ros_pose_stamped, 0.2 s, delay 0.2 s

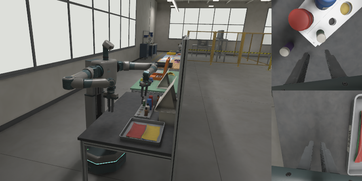R 438 -426 158, 0 0 -100, 100 9 0, 20. L 459 173 140, -13 5 -99, -36 -93 0, 47. Base. Camera 1399 -1708 832, -46 84 -29, 87 49 3
right_pose: {position: {x: 0.4382, y: -0.4261, z: 0.1579}, orientation: {x: -0.674, y: -0.739, z: 0.003, w: 0.001}}
right_gripper: {position: 0.0202}
left_pose: {position: {x: 0.4587, y: 0.1733, z: 0.1404}, orientation: {x: -0.981, y: 0.183, z: 0.067, w: 0.014}}
left_gripper: {position: 0.0468}
base: {forward: 0.0000, left: 0.0000, turn_left: 0.000}

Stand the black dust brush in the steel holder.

right_pose: {position: {x: 0.4384, y: -0.4260, z: 0.1579}, orientation: {x: -0.674, y: -0.739, z: 0.003, w: 0.000}}
left_pose: {position: {x: 0.4337, y: 0.2151, z: 0.1434}, orientation: {x: -0.942, y: 0.334, z: 0.030, w: 0.013}}
base: {forward: 0.0000, left: -0.0001, turn_left: 0.000}
